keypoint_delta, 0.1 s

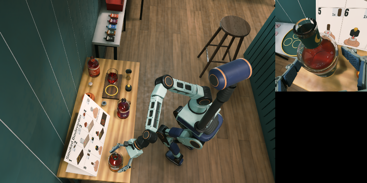R -28 1392 394, -67 67 -32, -43 -1 90, 118. Base. Camera 2330, 6 84 54, 100 -7 0

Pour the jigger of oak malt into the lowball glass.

R505492502499500501499500500 B500500500
